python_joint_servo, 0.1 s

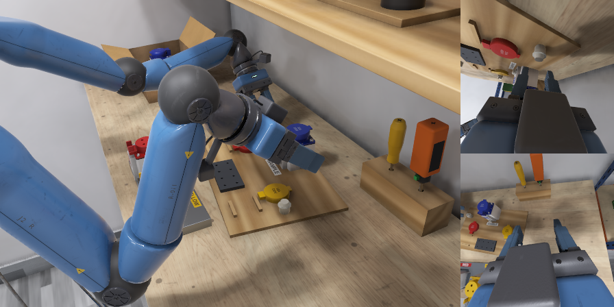R joints 16 21 139 20 -112 -9, 546 -279 262, 76 11 -65, 14 -99 0, 65. L joints 10 49 50 40 -96 96, 715 181 76, 12 -63 -77, 98 19 0, 36. Torso joints 681. Base. Camera 261 -756 614, 29 79 -54, 92 -38 -7
right.servo_j([0.287, 0.372, 2.421, 0.349, -1.950, -0.149])
right.gripper.move(0.065)
left.servo_j([0.174, 0.851, 0.877, 0.705, -1.680, 1.684])
left.gripper.move(0.036)
torso.move(0.681)
base.move(0.000, 0.000, 0.000)

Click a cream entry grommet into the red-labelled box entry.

left.servo_j([0.175, 0.851, 0.818, 0.700, -1.634, 1.644])
